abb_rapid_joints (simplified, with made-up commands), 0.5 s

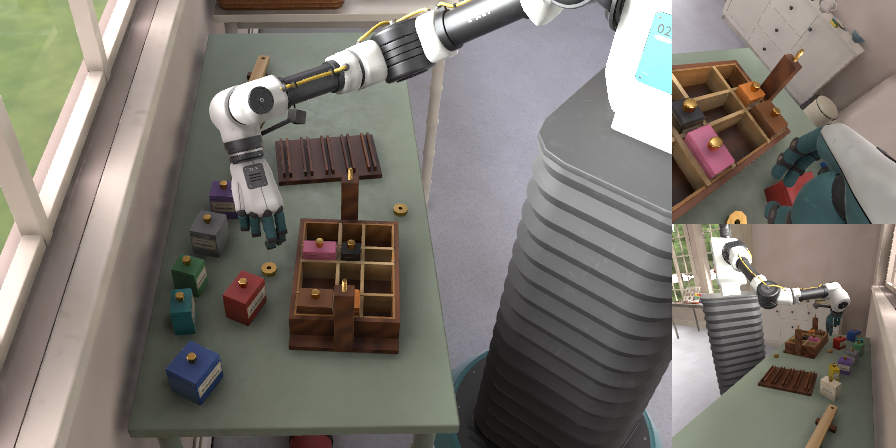R joints 14 50 76 86 -83 -73, 421 -460 118, 2 4 -100, 47 88 4, 21, tips 15 29 125, 24 65 125, 6 65 125, -10 40 66, -21 39 59. Torso joints 427. Base. Camera 1028 226 1030, -54 -47 -70, -66 75 0
MoveAbsJ [14.4,50.2,76.2,85.8,-82.7,-73.2], v10, fine, tool0;
g_MoveTo 21.4;
Set_thumb [14.9,28.8,124.6];
Set_index [23.9,65.2,125.0];
Set_middle [6.0,65.1,125.2];
Set_ring [-10.1,40.3,65.8];
Set_little [-21.4,38.9,59.4];
Set_torso [427.2];
Set_base [0.0,0.0,0.0];

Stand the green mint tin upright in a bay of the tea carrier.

MoveAbsJ [14.3,49.9,75.2,79.2,-69.7,-55.5], v100, fine, tool0;
g_MoveTo 21.5;
Set_thumb [14.8,28.0,124.6];
Set_index [23.9,65.1,124.9];
Set_middle [5.9,65.0,125.3];
Set_ring [-10.2,40.2,65.8];
Set_little [-21.1,38.9,59.4];
Set_base [0.1,0.0,0.0];
